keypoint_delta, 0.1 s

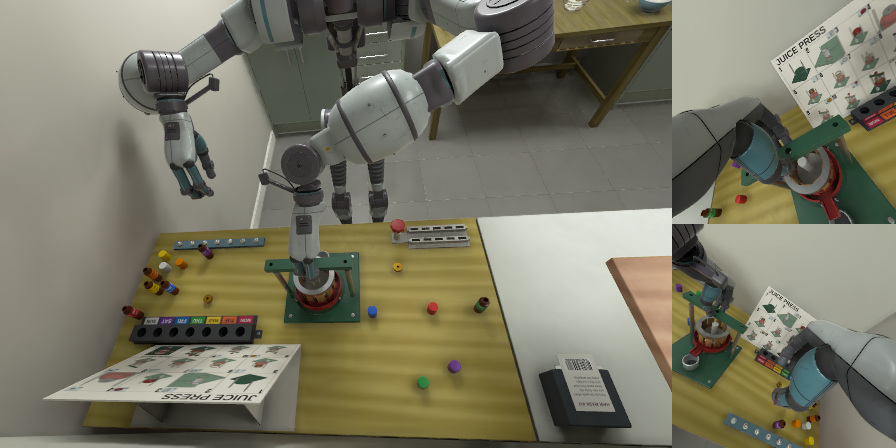R -395 531 514, 0 100 -3, -2 -3 -100, 41, tips 21 27 153, 34 89 154, 9 88 155. L -145 659 337, 0 100 0, 2 0 100, 23, tips 21 -36 153, 34 -79 154, 9 -80 154. Base. Camera 899, -10 82 56, 99 13 0

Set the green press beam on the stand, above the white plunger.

R500500500500500496500500505t500500500i500500500m500500500 L500504500500500485500500515t503473491i498515495m499513495 B500500500
